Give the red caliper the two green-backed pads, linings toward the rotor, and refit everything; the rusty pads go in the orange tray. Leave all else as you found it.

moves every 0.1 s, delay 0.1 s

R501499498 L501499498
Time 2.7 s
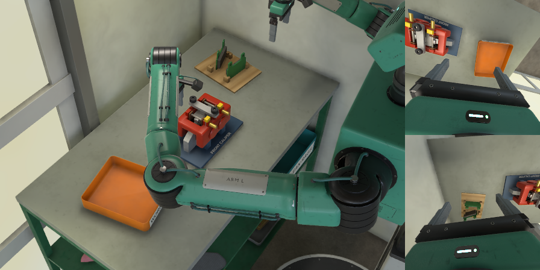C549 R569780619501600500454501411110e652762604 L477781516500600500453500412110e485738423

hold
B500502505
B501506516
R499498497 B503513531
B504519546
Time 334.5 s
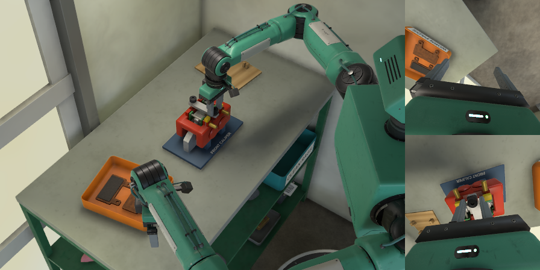C549 R513815556500600501451501413033e586764612 L470807437500600500504500400110e523764361

R501499500500445500500
R501499499501445499500e497497500
R501499499501445499500
R501498499500445500500
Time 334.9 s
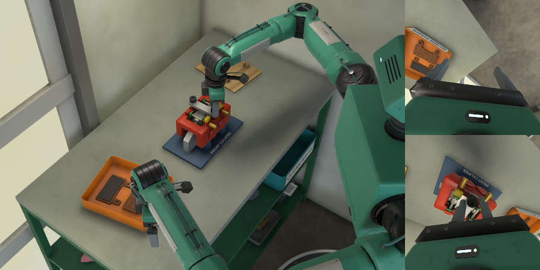C549 R513815556500600501532501405033e586763612 L470807437500600500504500400110e523764361

R502499499500445500500
R501499499501444500500
R501499499501444500500
R501498499501445500500
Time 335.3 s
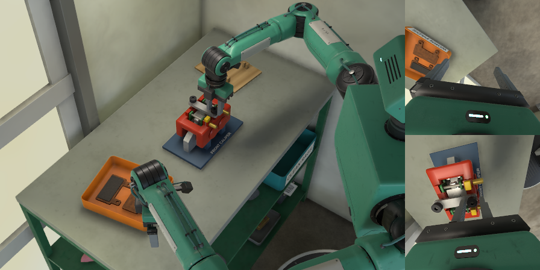C549 R513815556500600501587501451033e586763612 L470807437500600500504500400110e523764361

R501498499500445500500
R501499499500445499500
R501499499501445500500
R501498499501444500500
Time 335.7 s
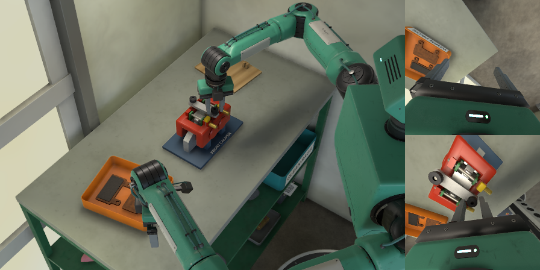C549 R513815556500600501595499532033e586763612 L470807437500600500504500400110e523764361

R501498499501445500500
R501499499500445500500
R501499499500445500500e497497499
R501499499501445500500
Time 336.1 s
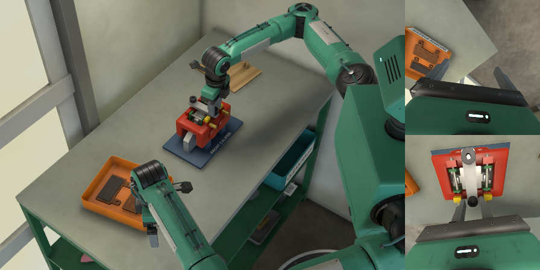C549 R513815556500600501530499595033e586762612 L470807437500600500504500400110e523764361

R501498499501445500500
R502499499500444499500
R501499499500457499500
R501499499500479500500
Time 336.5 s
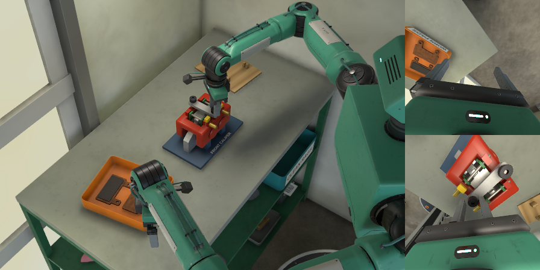C549 R513815556500600501456499590033e586762612 L470807437500600500504500400110e523764361

hold
hold
R501498499500501500467
hold
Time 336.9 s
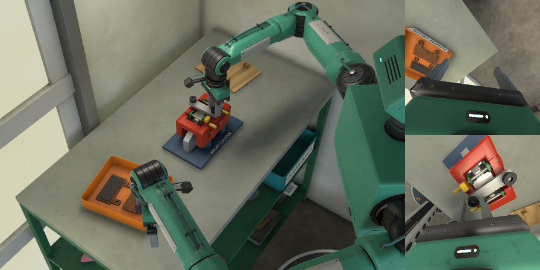C549 R513815556500600501452499588024e586762612 L470807437500600500504500400110e523764361

hold
hold
R501499498500512500500
R501499499500533501500
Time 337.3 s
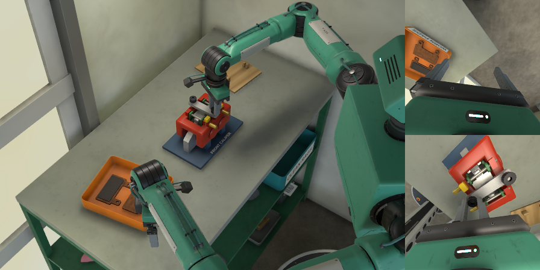C549 R513815556500600501457499590023e586762612 L470807437500600500504500400110e523764361

R502499499500548501500
R502499499500553500500
R502499498500554500500
R501499498500555500500e496498499
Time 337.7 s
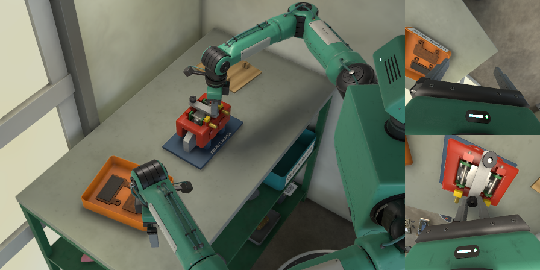C549 R513815556500600501519499598024e586763612 L470807437500600500504500400110e523764361

R501499499500554501500
R501499499500554501500
R501499499500554500500
R501499499499554500500
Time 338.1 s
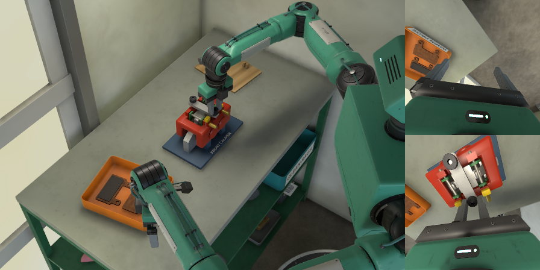C549 R513815556500600501583499556024e586762612 L470807437500600500504500400110e523764361

R501499499499554501500
R501499500500554501500
R501499500500554500500
R502499499500555500500
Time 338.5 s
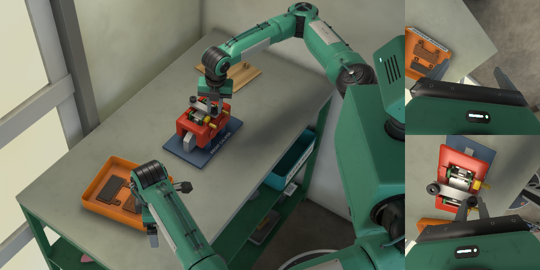C549 R513815556500600501598500481024e586763612 L470807437500600500504500400110e523764361

R502499499500554501500
R502499499500554501500
R502499499499554500500
R502499499499554500500e497498499
